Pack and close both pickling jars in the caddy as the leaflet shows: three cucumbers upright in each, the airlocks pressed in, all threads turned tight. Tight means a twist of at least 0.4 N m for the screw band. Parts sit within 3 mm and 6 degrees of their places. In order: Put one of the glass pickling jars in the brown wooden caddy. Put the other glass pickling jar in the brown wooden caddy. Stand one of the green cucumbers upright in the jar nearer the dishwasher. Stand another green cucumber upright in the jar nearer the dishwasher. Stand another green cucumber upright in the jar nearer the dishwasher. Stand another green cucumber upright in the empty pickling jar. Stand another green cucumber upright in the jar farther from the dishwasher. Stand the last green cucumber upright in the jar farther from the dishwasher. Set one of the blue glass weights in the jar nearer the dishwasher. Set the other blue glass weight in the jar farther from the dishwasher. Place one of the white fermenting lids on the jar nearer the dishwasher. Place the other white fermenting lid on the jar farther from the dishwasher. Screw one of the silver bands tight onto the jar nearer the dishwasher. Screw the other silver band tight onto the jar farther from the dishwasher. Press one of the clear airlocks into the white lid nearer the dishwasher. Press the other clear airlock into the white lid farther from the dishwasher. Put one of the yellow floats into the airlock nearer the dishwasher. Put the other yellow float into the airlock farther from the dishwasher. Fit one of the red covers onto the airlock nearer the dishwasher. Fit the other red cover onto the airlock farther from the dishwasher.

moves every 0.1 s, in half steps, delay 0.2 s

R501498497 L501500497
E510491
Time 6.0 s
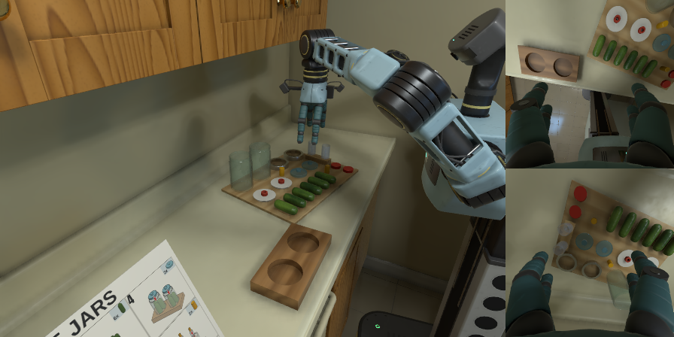C526 R558594542500600500467500406112t519434631i519566631m481566631r481434631e631551561 L537574452500600500533500594112t519566631i519434631m481434631r481566631e567535383

E535471
E567444
E591424
E597419
L504498498 E579433
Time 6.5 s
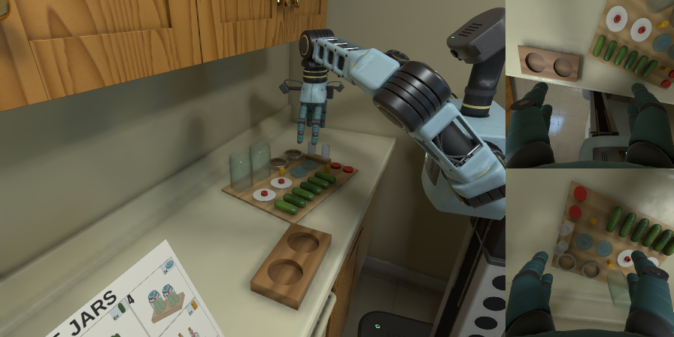C526 R557593542500600500467500406112t519434631i519566631m481566631r481434631e631551560 L537574452500600500533500594112t519566631i519434631m481434631r481566631e566535383

E549459
hold
hold
hold
hold
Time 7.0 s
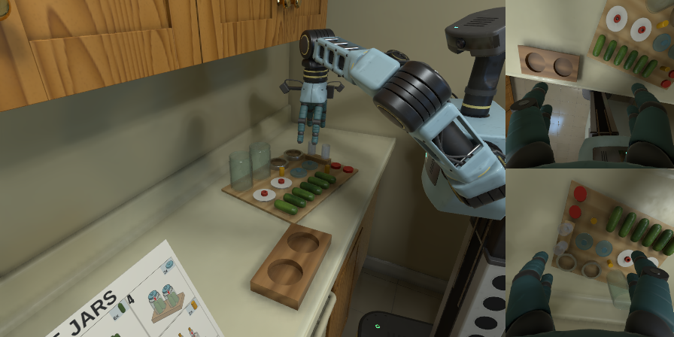C526 R557593542500600500467500406112t519434631i519566631m481566631r481434631e631551560 L537574452500600500533500594112t519566631i519434631m481434631r481566631e567535383

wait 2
E495502
E475509
E444521
E409535
E381546
E366552
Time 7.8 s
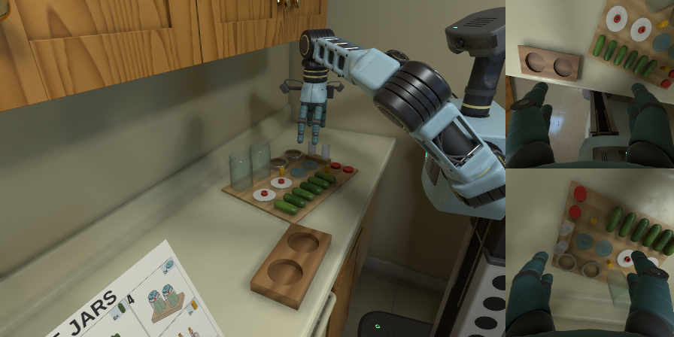C526 R557593542500600500467500406112t519434631i519566631m481566631r481434631e631551560 L537574452500600500533500594112t519566631i519434631m481434631r481566631e567535383

E367552
E383545
E414534
hold
hold
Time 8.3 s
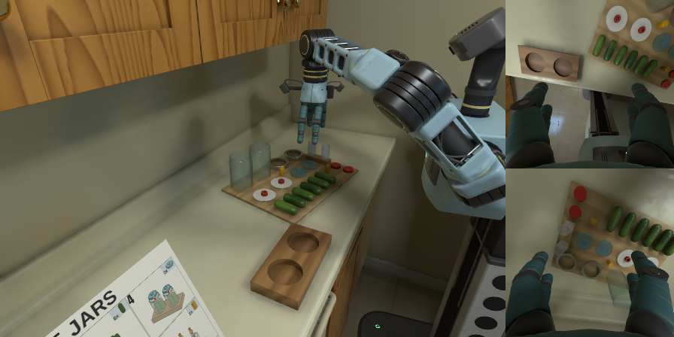C526 R557593542500600500467500406112t519434631i519566631m481566631r481434631e631551560 L537574452500600500533500594112t519566631i519434631m481434631r481566631e567535383

hold
hold
hold
hold
hold
R503500497 L501500499
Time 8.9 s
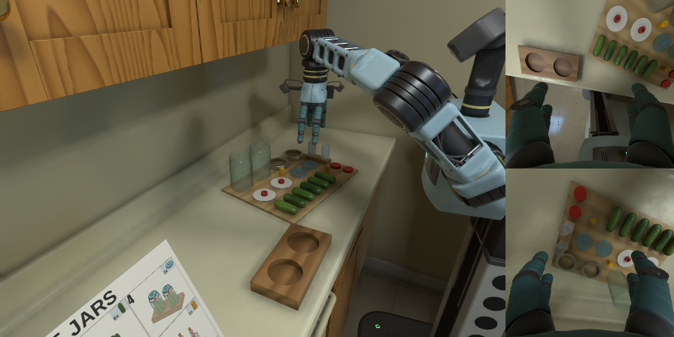C526 R558594542500600500467500406112t519434631i519566631m481566631r481434631e631551560 L537574452500600500533500594112t519566631i519434631m481434631r481566631e567535383

hold
Re499492501 Le496492498
R501500499e498484504 Le493484495
Re500478506 L503502497e492474494
Re500474508 L503502497e490470492
Re500470508 Le490466492
Re500466508 Le488464492
Re498464507 Le489462494
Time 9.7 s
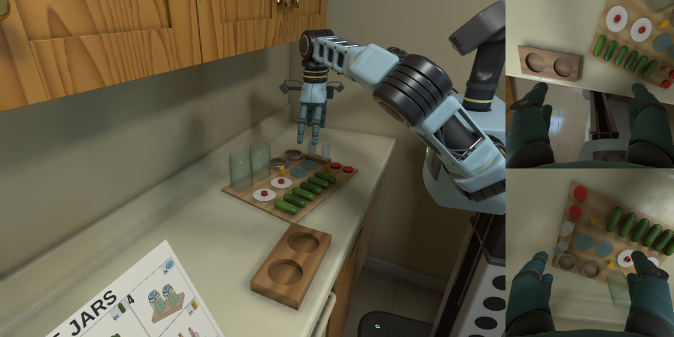C526 R557594542500600500467500406112t519434631i519566631m481566631r481434631e631547562 L537575452500600500533500594112t519566631i519434631m481434631r481566631e565530382

Re498464507 Le489462494
Re498466507 Le489464497
Re497468506 Le489466497
Re497470506 Le490470498
R504498499e497474503 Le493474498
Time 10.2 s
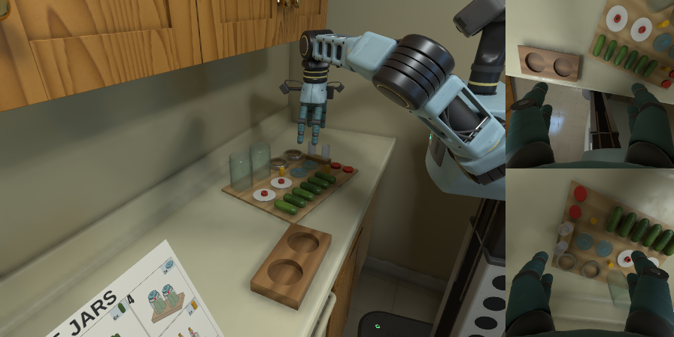C526 R557594542500600500467500406112t519434631i519566631m481566631r481434631e631540563 L537575452500600500533500594112t519566631i519434631m481434631r481566631e563522380

Re497480503 L503498497e494480500
R503496497
hold
hold
R501498499
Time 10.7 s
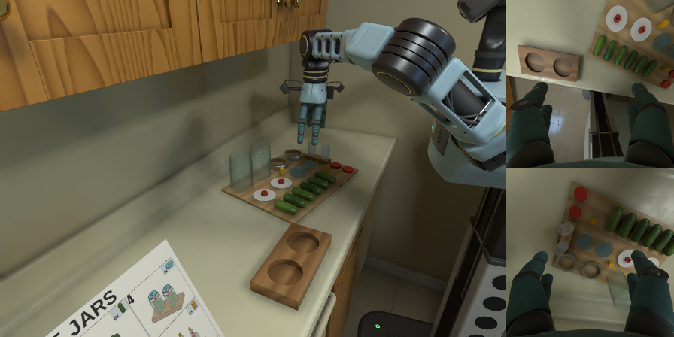C526 R558594542500600500467500406112t519434631i519566631m481566631r481434631e631536564 L537575452500600500533500594112t519566631i519434631m481434631r481566631e562518380

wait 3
L507504502503498497500
L515512508505494490500
L529526517509488481500e480526499
L543538526514480471500e470542497
L556546535519472458500e464558493
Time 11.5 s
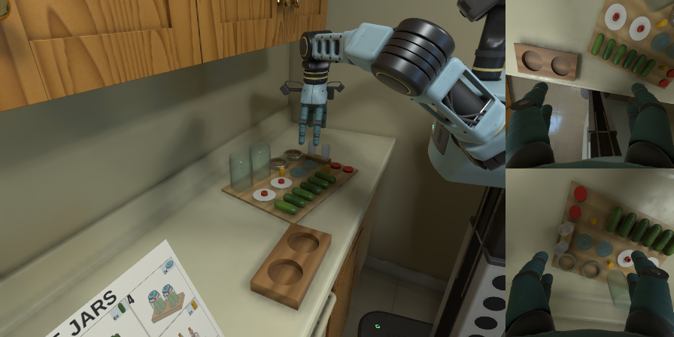C526 R558594542500600500467500406112t519434631i519566631m481566631r481434631e631536564 L540577454506600503529495596112t519566631i519434631m481434631r481566631e561519380

L569550540520462447500e461572490
L581550545522452434500e458586487
L591544547519444423500e460600482
L595534549514436411500e464614476
L593522546508430398500e472626472
